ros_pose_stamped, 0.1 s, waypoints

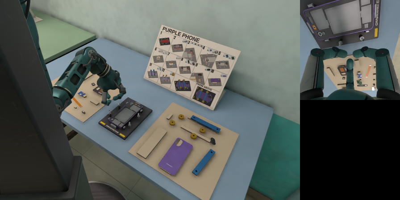R 320 -160 64, 0 -1 -100, -16 99 -1, 17, tips 0 -17 137, 15 8 137, -15 9 137. Base. Camera -377 -244 719, 73 -10 -68, -8 -100 6
pose: {position: {x: 0.3203, y: -0.1595, z: 0.0636}, orientation: {x: -0.079, y: 0.997, z: -0.004, w: 0.001}}
gripper: {position: 0.0171}
thumb: {thumb_x: 0.0000, thumb_y: -0.0165, thumb_z: 0.1365}
index: {index_x: 0.0147, index_y: 0.0085, index_z: 0.1366}
middle: {middle_x: -0.0148, middle_y: 0.0085, middle_z: 0.1367}
base: {forward: 0.0000, left: 0.0000, turn_left: 0.000}

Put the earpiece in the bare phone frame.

pose: {position: {x: 0.3110, y: -0.0822, z: 0.0632}, orientation: {x: 0.022, y: 1.000, z: -0.001, w: 0.001}}
gripper: {position: 0.0169}
thumb: {thumb_x: 0.0000, thumb_y: -0.0166, thumb_z: 0.1365}
index: {index_x: 0.0149, index_y: 0.0084, index_z: 0.1366}
middle: {middle_x: -0.0150, middle_y: 0.0085, middle_z: 0.1366}
base: {forward: -0.0002, left: 0.0000, turn_left: 0.000}
